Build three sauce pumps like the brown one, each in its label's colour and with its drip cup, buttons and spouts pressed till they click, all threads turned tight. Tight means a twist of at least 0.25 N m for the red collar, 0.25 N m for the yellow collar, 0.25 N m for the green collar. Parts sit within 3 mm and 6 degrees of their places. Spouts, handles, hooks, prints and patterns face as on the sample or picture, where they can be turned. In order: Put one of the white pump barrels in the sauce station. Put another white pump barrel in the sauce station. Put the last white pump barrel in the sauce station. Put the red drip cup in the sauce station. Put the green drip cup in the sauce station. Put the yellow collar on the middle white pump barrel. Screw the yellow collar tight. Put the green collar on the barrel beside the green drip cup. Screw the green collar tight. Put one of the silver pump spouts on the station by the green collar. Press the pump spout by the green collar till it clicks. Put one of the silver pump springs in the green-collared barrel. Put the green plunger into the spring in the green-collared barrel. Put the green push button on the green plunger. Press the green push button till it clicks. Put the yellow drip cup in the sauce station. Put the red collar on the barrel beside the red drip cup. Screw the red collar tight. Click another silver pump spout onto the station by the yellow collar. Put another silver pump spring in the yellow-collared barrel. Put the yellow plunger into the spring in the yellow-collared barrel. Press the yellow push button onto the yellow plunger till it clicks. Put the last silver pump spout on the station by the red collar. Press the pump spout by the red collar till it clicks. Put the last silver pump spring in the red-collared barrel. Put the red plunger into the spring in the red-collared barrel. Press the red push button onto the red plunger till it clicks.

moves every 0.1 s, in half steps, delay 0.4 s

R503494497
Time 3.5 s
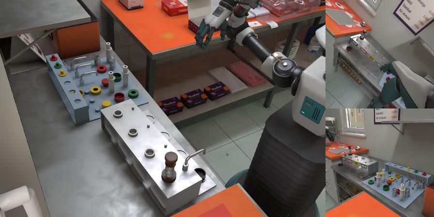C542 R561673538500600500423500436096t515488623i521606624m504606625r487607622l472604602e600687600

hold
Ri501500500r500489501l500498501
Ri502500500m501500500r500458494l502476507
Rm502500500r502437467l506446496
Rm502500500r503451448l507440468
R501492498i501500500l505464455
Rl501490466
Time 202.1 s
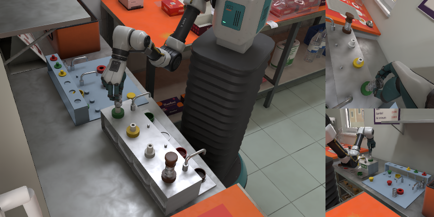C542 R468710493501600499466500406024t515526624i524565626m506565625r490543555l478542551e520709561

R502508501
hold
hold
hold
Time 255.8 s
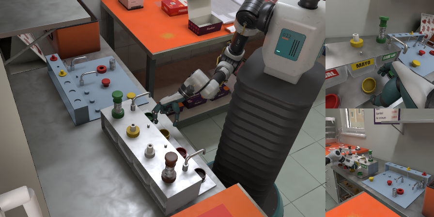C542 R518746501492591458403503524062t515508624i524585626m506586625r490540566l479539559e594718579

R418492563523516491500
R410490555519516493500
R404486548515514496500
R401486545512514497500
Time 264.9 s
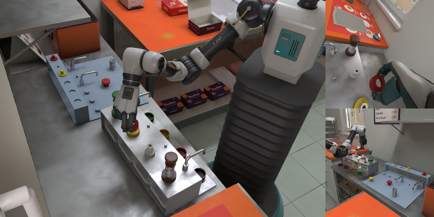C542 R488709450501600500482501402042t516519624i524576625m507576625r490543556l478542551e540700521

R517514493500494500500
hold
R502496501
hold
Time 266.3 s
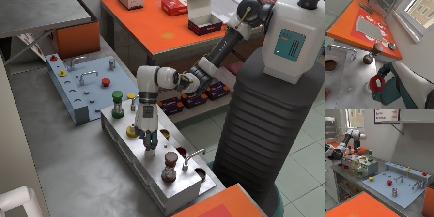C542 R501718443500600500500500400042t516519624i524576625m507576625r490543556l478542551e548705517

R502526499
R502522501
R502516501
R502510501
R502512501
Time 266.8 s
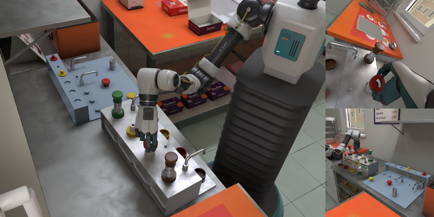C542 R501721443499600500500500400042t516519624i524576625m507576625r490543556l478542551e550707517

R502512501500500500500
hold
R502500499
hold
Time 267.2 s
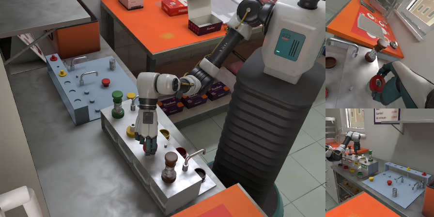C542 R501724443499600500500500400042t516519624i524576625m507576625r490543556l478542551e551707518

hold
hold
R504504499t500516497i498491499m500493498
R502512499499500498500t500505500i499497500m500497500
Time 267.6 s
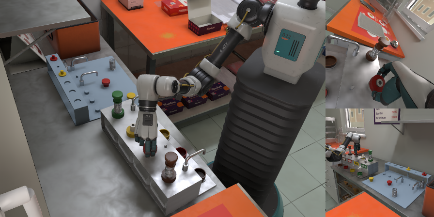C542 R501726443499600500500500400042t516519624i524576625m507576625r490543556l478542551e551708518

R502514499t500501500i500499500m500499500
R502508499500506500500t500501500i501499500m500499500
R504504499500540500500
R504500499500578500500
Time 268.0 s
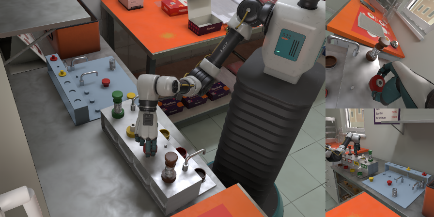C542 R501727443499600500500500400042t516519624i524576625m507576625r490543556l478542551e551708518

R504498499500600500500t501505500i499497500m500498500r500497510l501497508
R504496499501606502500t502511499i499495499m500496499r500497508l501497507
R504498499501606502500t503517498i498492499m499493499r500499502l501499502
R504498499501604502500t503515498i499493499m499494499
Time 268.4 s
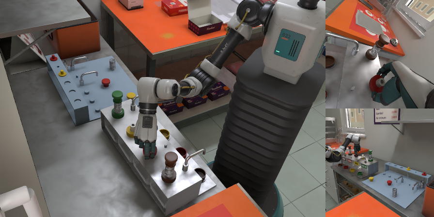C542 R501729443500600500482500402045t514516624i525576626m507576625r490543556l478542551e557711518

R504498499500604500500t503512498i499495499m500496499
R504498499500606500500t503509498i500496499m500497499r500500497l500501498
R501498498502604501500t502507499i500497499m500498499l500500498
R501496498502606501500t502505500m500498500r500501498l500501498
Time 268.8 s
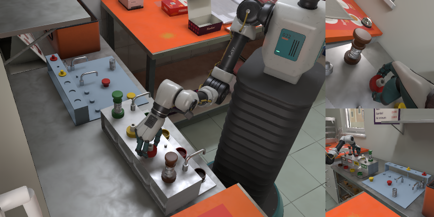C542 R501730443500600500422500438042t514518625i524575625m506575625r490541562l479540556e572714508

R501496498500604500500t502510499i499496500m500497500
R501496498500606500500t503515498i499494500m500495499r499501499
R502496499500606500500t504514498r499501498l500501499
R502496499502592501500t503510499i500495499m500496499r500501499
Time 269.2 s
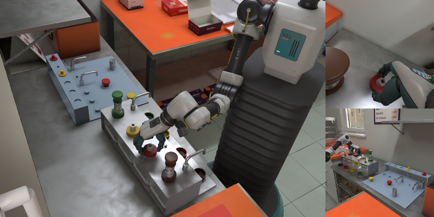C542 R501730443500600500400500506043t514517624i524576625m506575625r490541559l479540553e576707496

R502496499502520501500t501503500i500498500m500498500r501500500l500499500
R502496499500444500500t500498500i500501500m500501500r501499501l500499501
R502496501498398501500t500496500i500503500m500503500
R502496501500386500500t500494500i500505500m500505500
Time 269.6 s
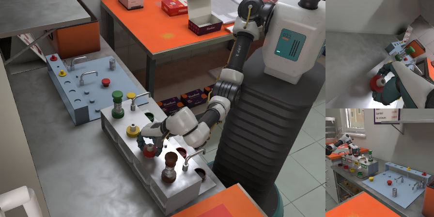C542 R501730443500600500430501571043t514518624i524576626m506576625r490542557l478542552e568694485

R502496501500384500500t501495500i500505500m500506500r499499502l501499502
R502496501500384500500t501497500i500503500m500503500l501498503
R502496501499384502500t501499500r500499505l501498503
R502496501499386502500r500500505l501498503
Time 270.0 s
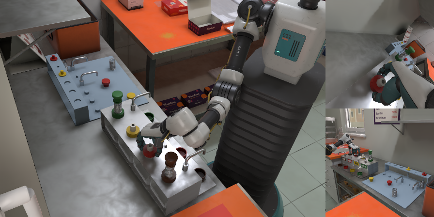C542 R501730443500600500408500540048t514515624i524578626m506578625r491541558l478541553e575705493

R502496501500386500500r500500504l500500502
R502496501500384500500l500500502
R502496499500384500500r500500502
R502498501499384498500l500500502
